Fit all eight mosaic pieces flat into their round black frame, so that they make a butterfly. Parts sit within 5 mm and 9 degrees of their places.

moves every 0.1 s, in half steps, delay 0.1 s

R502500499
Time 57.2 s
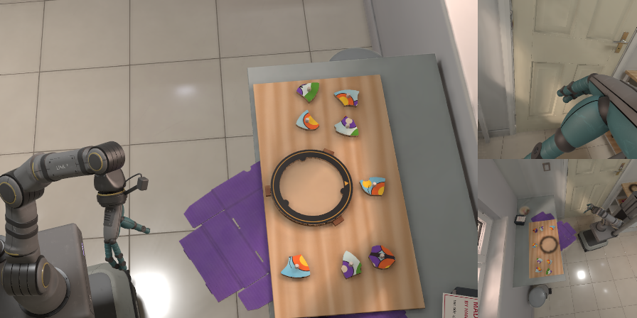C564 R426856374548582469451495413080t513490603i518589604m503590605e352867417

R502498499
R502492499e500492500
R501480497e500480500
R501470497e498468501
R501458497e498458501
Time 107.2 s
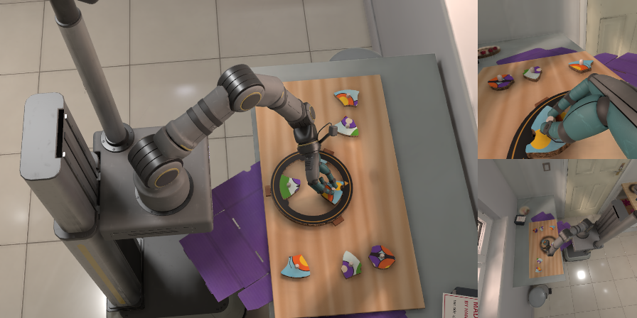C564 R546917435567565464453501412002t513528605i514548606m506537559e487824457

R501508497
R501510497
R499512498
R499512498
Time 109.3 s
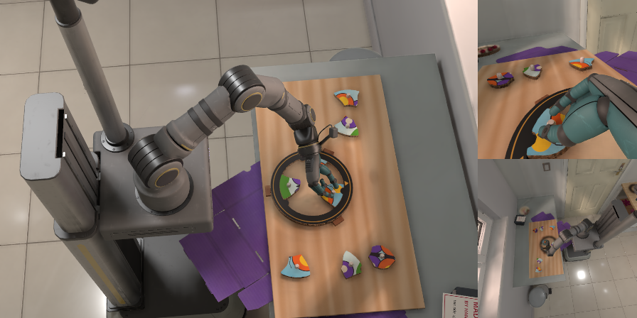C564 R546919435568564464453500412011t513522605i513555606m506537560e487825458

R507462525500466500500m500500501
R509474535500458500500
R512486541500454500500
R513494543500452500500m499500501
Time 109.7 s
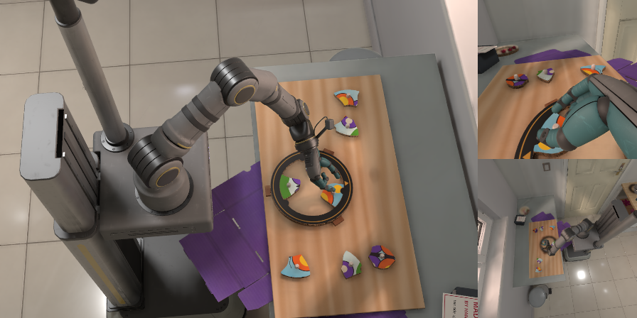C564 R547913439573565476468500405016t513519604i513559605m506537561e483818458

R511500543500452500500
R511500543500452500500
R513500543500452500500
R514500544500452500500
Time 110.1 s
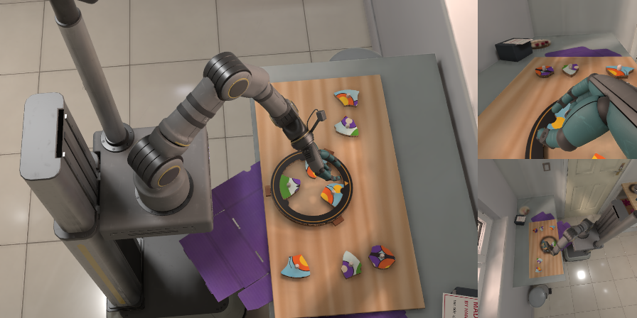C564 R549912447576564497496500400016t513519604i513559605m505537562e479815460

R514500544502452499500
R514500544502452499500
R513502543500452500500
R515502544500452500500
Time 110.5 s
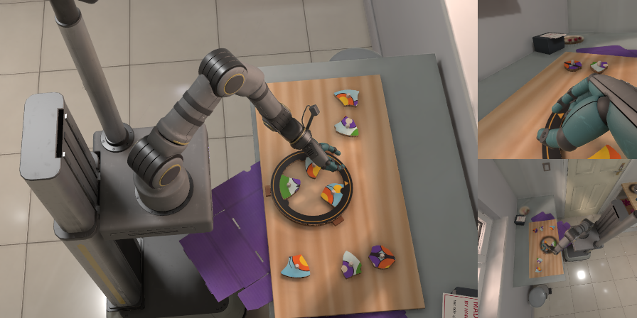C564 R551912456574564518524500403016t513519604i513559605m505537562e477814461

R515502544500452500500
R515500544500452500500
R515500544500452500500
R516500545500452500500
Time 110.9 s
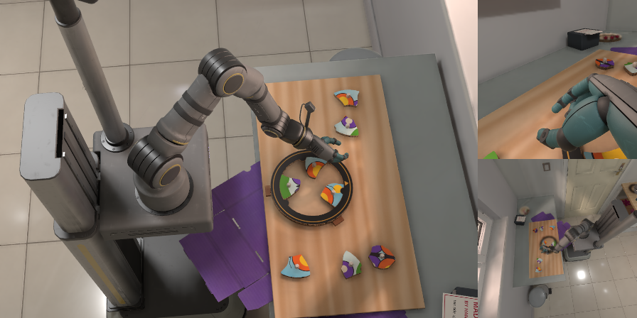C564 R554913464567564538549500413016t513519604i513559605m505537562e477813461

R516500545502452499500
R516500545502452499500
R516500545502452499500
R516500545500452500500
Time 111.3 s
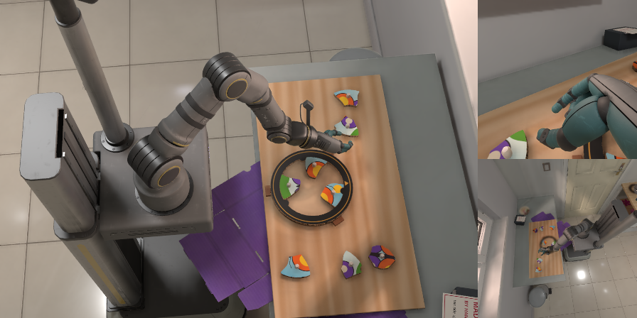C564 R556913472554564555571500430016t513519604i513559605m505537562e480813458

R518500545500452500500
R517500547500450500500
R519500546500450500500e527514468
R517500547501450502500e527516468
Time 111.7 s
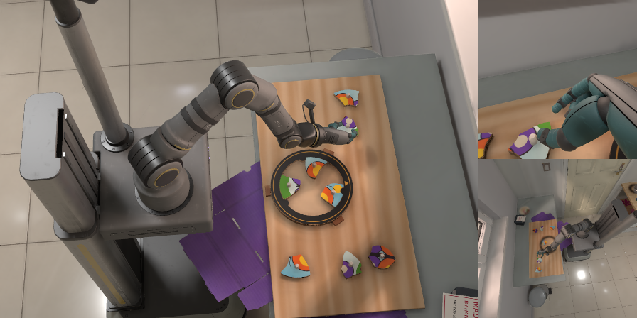C564 R558913481537564567588500452016t513519604i513559605m505537562e484815453

R517500547501452502500
R517500547502452499500
R517500547502452499500
R517500547502452499500
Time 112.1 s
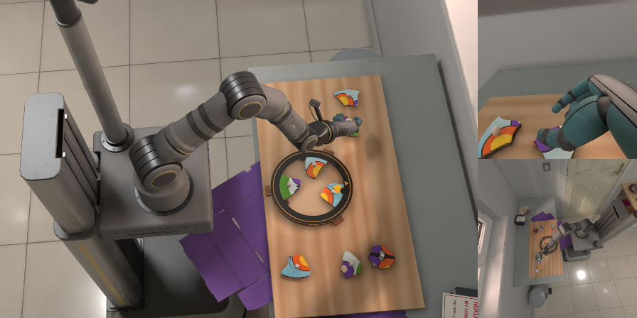C564 R560913489517564575598500478016t513519604i513559605m505537562e488818447

R519500546500452500500
R519502546500452500500
R518506545500454500500
R515508542500456500500
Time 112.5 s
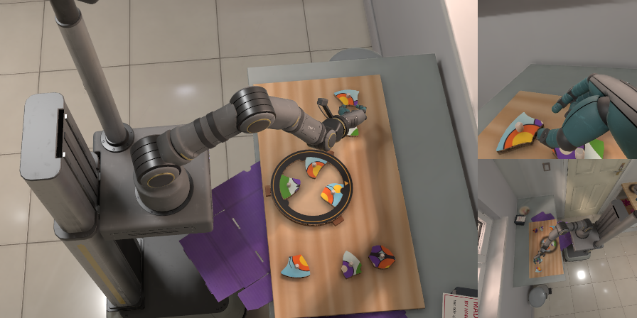C564 R563913498496564577600500506016t513519604i513559605m505537562e494824442

R512510536500462500500
R510510533500468500500
R507510525500478500500
R505508520500486500500
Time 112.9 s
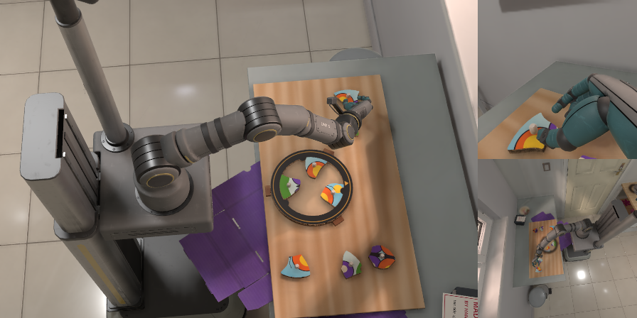C564 R565915504478564574596500528016t513519604i513559605m505537562e497833441

R503506512
hold
hold
hold
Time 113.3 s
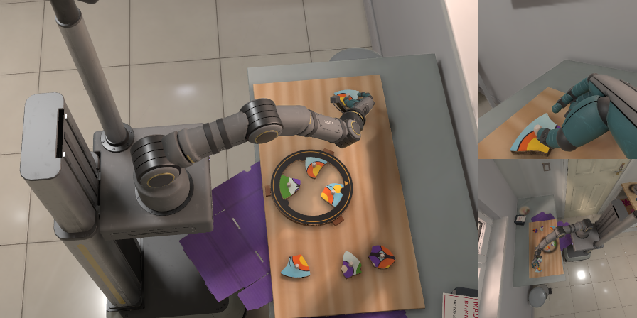C564 R565916507473564572594501534016t513519604i513559605m505537562e498837443

R498502505
R496508511
R494516520
R494522525
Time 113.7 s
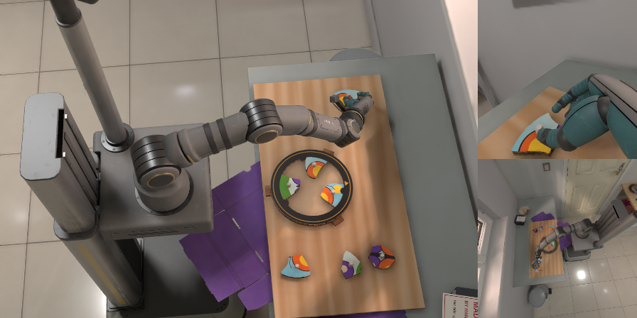C564 R565917508474564572594500534016t513519604i513559605m505537562e498838443

R493526523
R495526518t500502500i500499500
R496520511t500504500i500496500
R498512505
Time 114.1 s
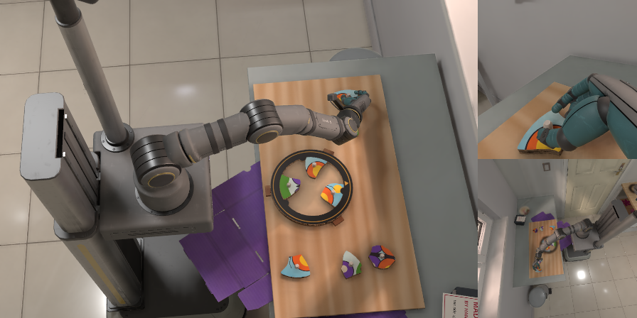C564 R564922512473564572594501534015t513520604i513559605m505537562e498842445

R499506503t500503500i500496500
Rt500503500i500496500
Rt499503500i500496500
R499498498t499503500i500496500
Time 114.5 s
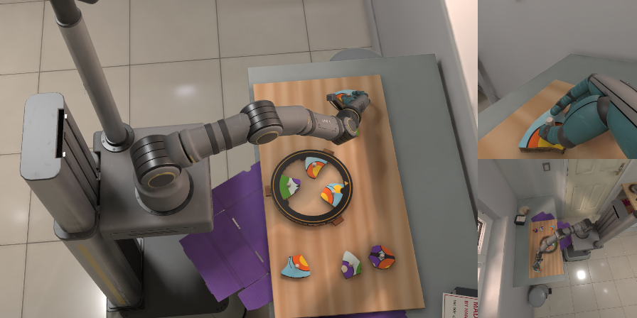C564 R564923513474564572594500534009t513524604i513554605m505537562e498843446

Rt500503500i501496500
Rt500503500i500496500
Rt500503500i500496500
Rt500504500i500496500
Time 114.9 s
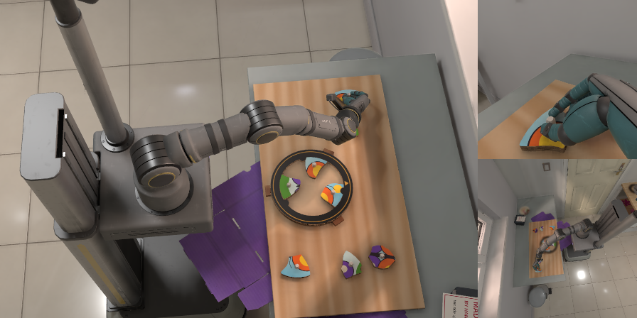C564 R564923513474564572594500534003t513527604i513550605m505537562e498843446

Rt500502499i500498499m500500499
Rm500500498
R499492498m500500497
R499480498t500503499i500497499
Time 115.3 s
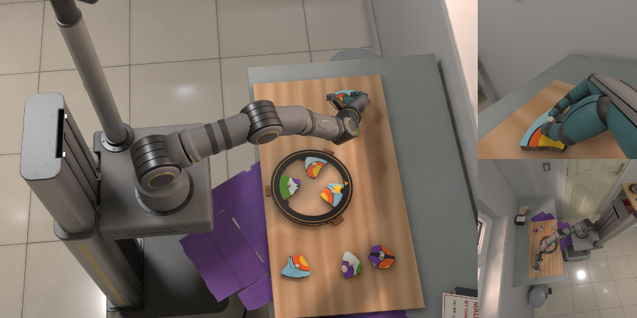C564 R564923513474564572594500534003t513527604i513549605m505537561e498843446

R501464497500506500500
R499448494500518500500
R494442487500530500500
R487446475500540500500
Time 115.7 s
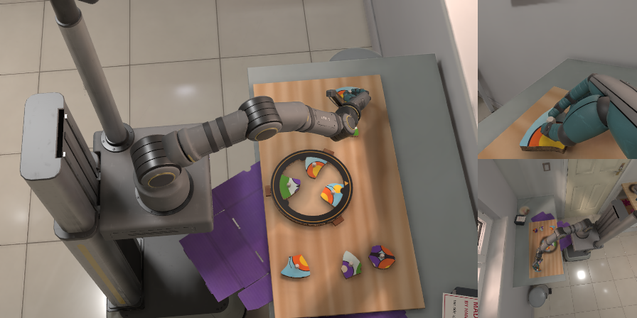C564 R564917512478564574596500529003t512528604i513549605m505537560e497838445

R481462463500546500500e470418502
R477478453500548500500
R477492449500550500500
R478496446500550500500
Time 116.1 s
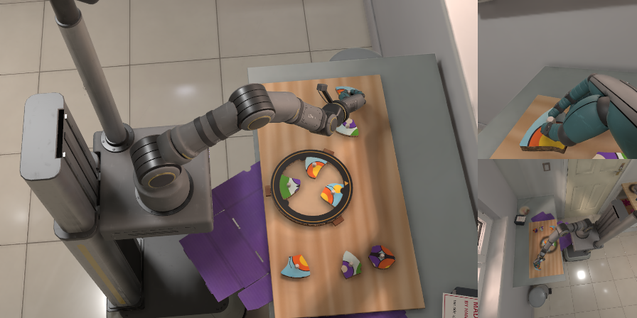C564 R561911507497564577600500503003t512528604i513549605m505537560e493824445

R480498446500550500500
R482498445500550500500
R480500446500550500500
R480500446500550500500
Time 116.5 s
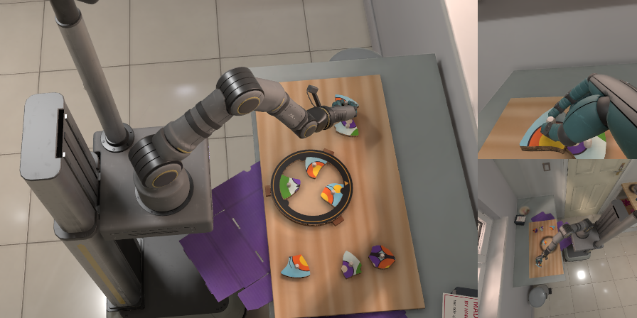C564 R558911498519564575597500475003t512528604i513549605m505537560e486817451

R480500446500550500500
R480500446498552501500
R479498448500552500500
R480500450500550500500e462494542
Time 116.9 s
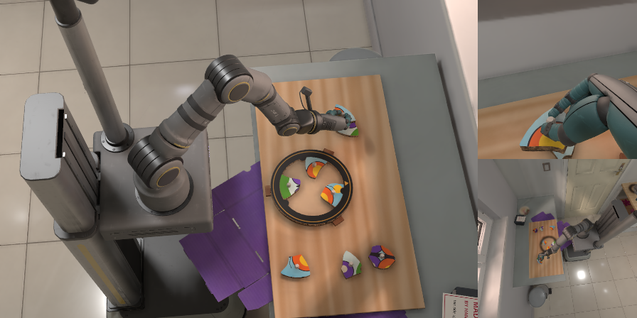C564 R555911488539564566586500448003t512528604i513549605m505537560e480814457

R480500450500550500500
R481498449499550498500
R480498450500550500500
R481498449500550500500
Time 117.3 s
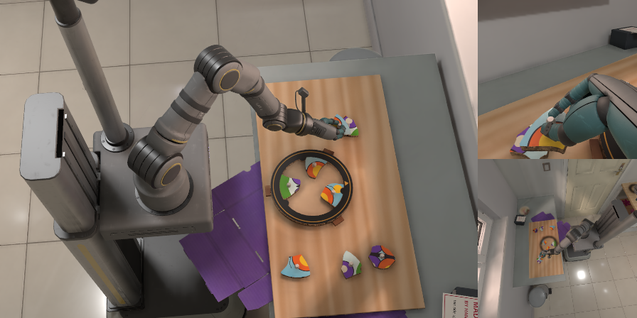C564 R552911479557564552567500426003t512528604i513549605m505537559e474813463

R482500451500550500500
R481500449500552500500
R482500451500552500500
R481500449500552500500
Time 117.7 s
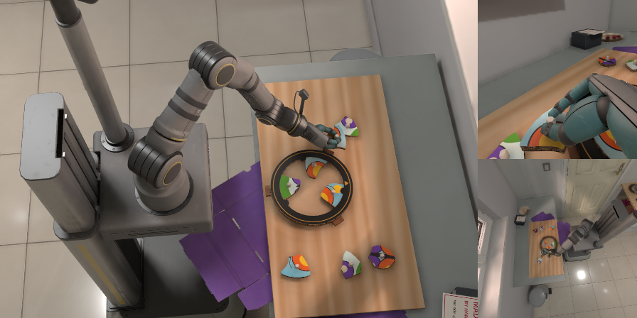C564 R550911471569564534544500410003t512528604i513549605m505537559e471813466

R481500449500550500500
R481500449500550500500
R483500448500550500500
R482500451500550500500
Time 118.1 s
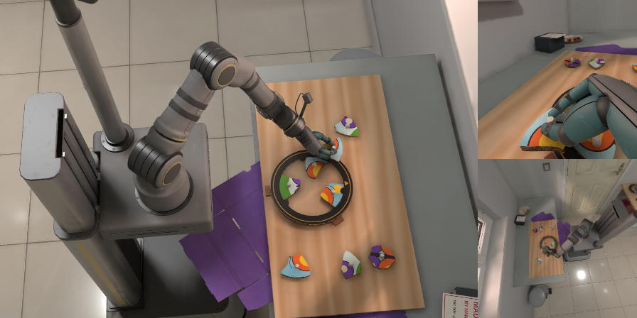C564 R547911462576564512516500401003t512528604i513549605m505537559e472814466

R484500450500550500500
R484500450500550500500
R484500450500550500500
R484500450500550500500
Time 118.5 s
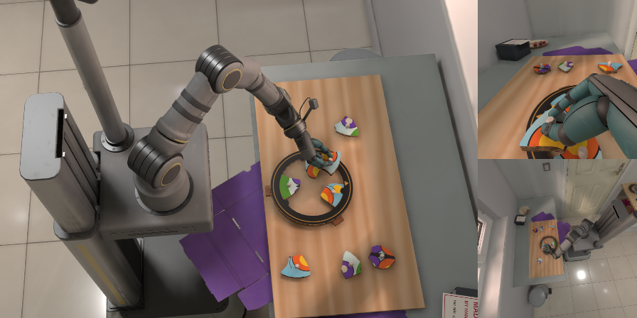C564 R544911453577564490487500401003t512528604i513549605m505537559e475815465

R484500450501550502500
R486500449501548502500
R488500449500550500500
R488500449498550501500
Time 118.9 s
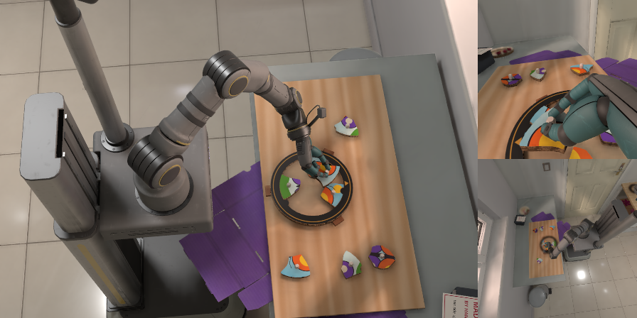C564 R541911444570564469459500409003t512528604i513549605m505537559e479818462

R486498449498550501500
R486498449500548500500
R487500451500548500500
R487506453500546500500
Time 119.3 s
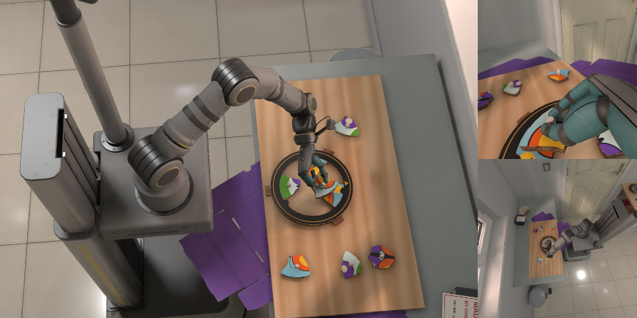C564 R538911435559564450435500424003t512528604i513549605m505537559e483821459

R489514457500542500500
R492524464500536500500
R496528476500528500500
R498530486
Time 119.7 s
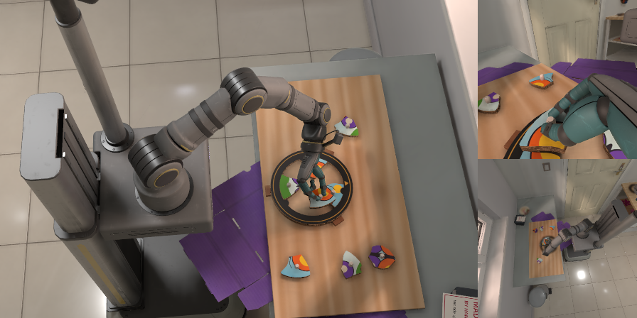C564 R536913428545564437419500442003t512528604i513549605m505537559e488825456

R499522494500508500500
R499514498
hold
hold
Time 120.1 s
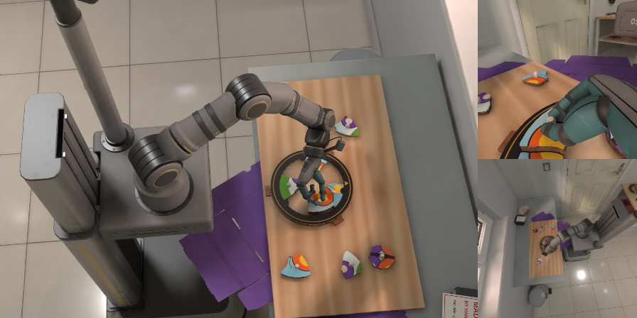C564 R536917427541564435416500446003t512528604i513549605m505537559e491830455

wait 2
R499500494504500498500
R499502492505500498500
hold
R498504496
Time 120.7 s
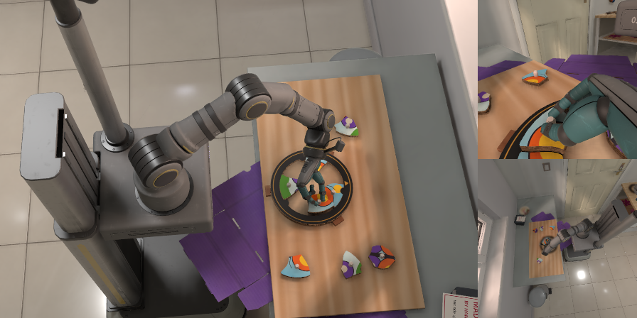C564 R536917427542564436416501446003t512528604i513549605m505537559e491829455

R499506498
R499510498
R499512498
R501512497500498500500
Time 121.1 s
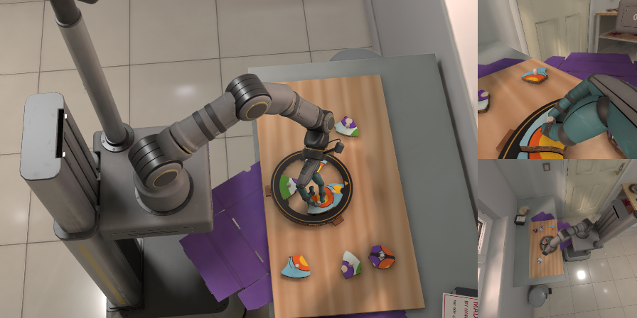C564 R536918426542565436416502446003t512528604i513549605m505537559e491829454

R501512497
R501510497500496500500
hold
hold
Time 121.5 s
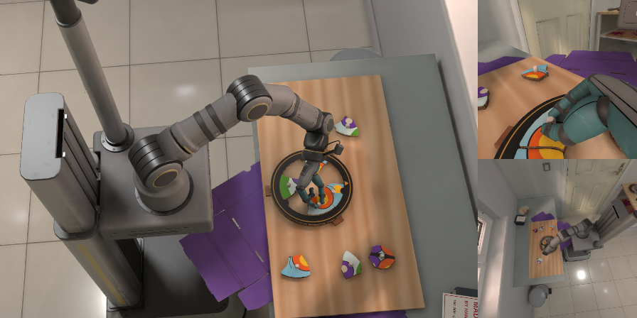C564 R536920426543565437416502445003t512528604i513549605m505537559e491831455

hold
Rt501502500i500498500
R502498499t500501500i500499500
Rt500499500i500501500
Rt500499500
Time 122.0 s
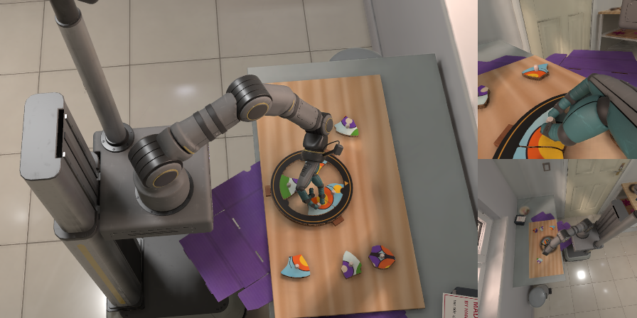C564 R536921426543565437417502445003t513527604i513549605m505537559e491831455

R499496498t500498500i500502500e496498506
R499492498t500497500i500503500
R499484498t500494500i499508500m500500501
R498474495500498500500i499508500
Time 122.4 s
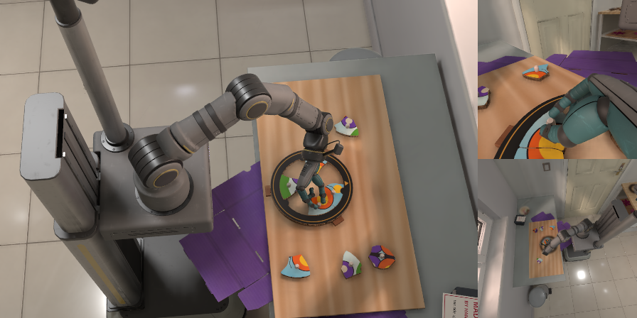C564 R536920426543565437417502445007t512524604i513551605m505537559e491831455

R488460479501492502500m500500502
R478452457503484501500i500503500
R462462425503474503500
R447480399503468503500m500500501
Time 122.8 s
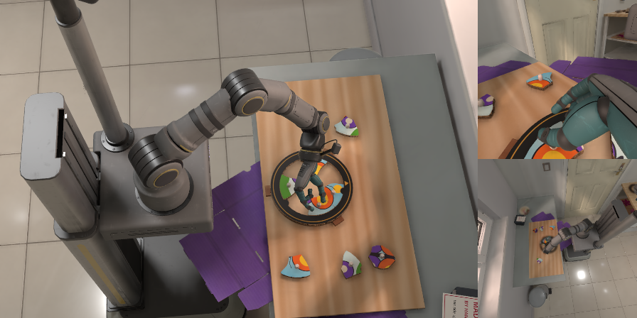C564 R534914422546565440420502440015t512520604i513558605m505537561e488824454

R438496383502464505500
R436502378502462505500
R436504382503462507500
R440506391503466507500e484480498
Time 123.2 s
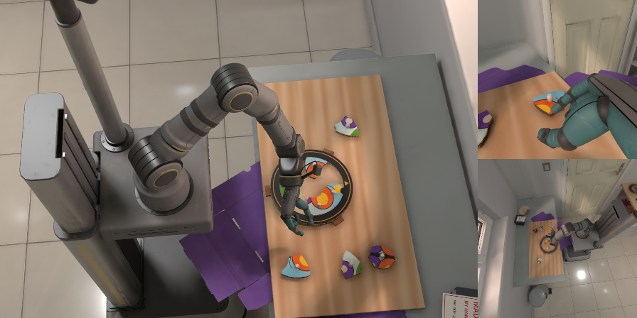C564 R525913404557567452435501424015t512520604i513559605m505537562e483812450

R448510409502472505500
R460512426501478506500
R472512447500484504500
R482508464
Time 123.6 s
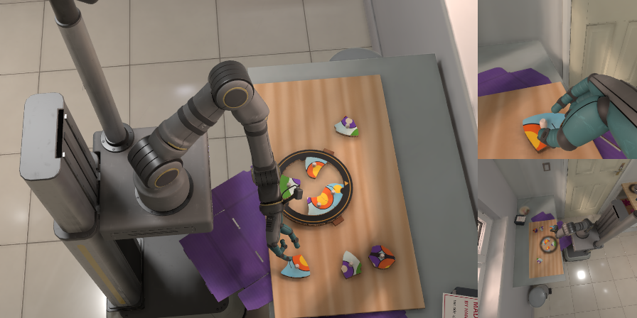C564 R516914389561570463448500415015t512520604i513559605m505537562e482810450

R490504483
hold
hold
hold
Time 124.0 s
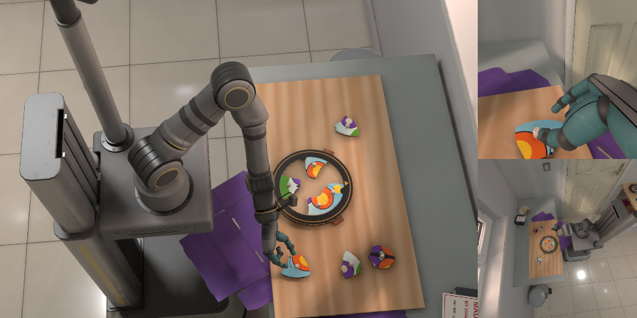C564 R514915386562570464450500413015t512520604i513559605m505537562e483812451

hold
hold
R502500499
R504502498
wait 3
R505504496
R507510492
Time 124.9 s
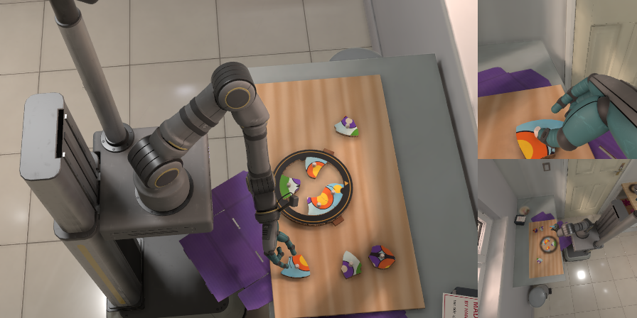C564 R515916386562570464450500413015t512520604i513559605m505537562e483812451

R515520489
R518528487
R519532489
R515530489t501502500i500498500
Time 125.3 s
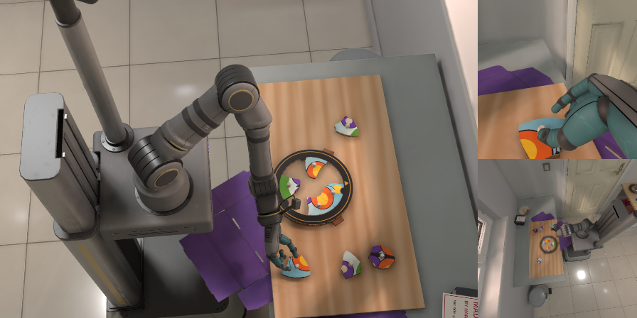C564 R517918384562570464450500413015t512520604i513559605m505537562e485815451

R510522493t501504500i500495500
R506514495t500504500
Rt500504500i500495500
Rt500503500i500495500
